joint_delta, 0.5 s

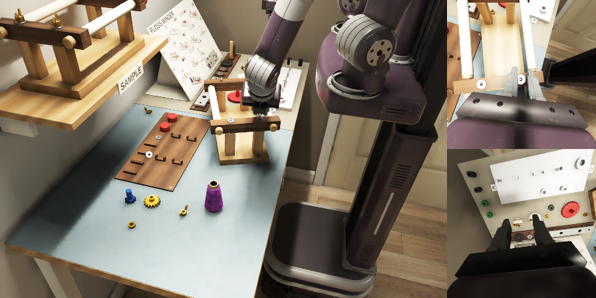R joints 30 -5 56 93 -1 37 -29, 338 -348 199, -1 0 -100, 1 100 0, 45. L joints 30 -16 77 97 46 48 27, 286 179 165, 6 -58 -81, -99 -11 1, 19. Torso joints 750. Base. Camera 177 1026 700, 19 -76 -63, -97 -26 1

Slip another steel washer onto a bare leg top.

L500515512485509491487482 B500500500
